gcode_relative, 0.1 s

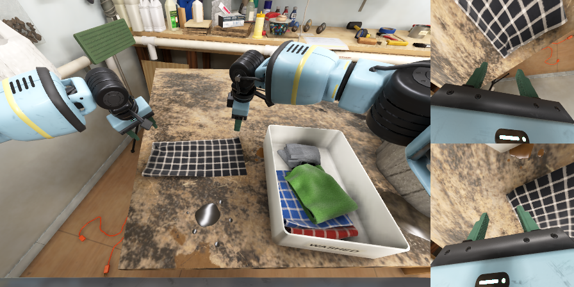R 651 -85 105, 23 -2 -97, -95 20 -23, 62. L 601 243 100, 35 -1 -94, -60 77 -23, 62. Base. Head 0 47. Camera 185 0 481, 68 0 -73, 0 -100 0

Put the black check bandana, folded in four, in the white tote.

T1 G91 G1 X-0.5 Y3.6 Z1.6 A-0.5 B0.2 C2.4 S61.7
T2 G91 G1 X-3.3 Y-2.9 Z1.8 A-1.3 B-0.5 C3.7 S61.8
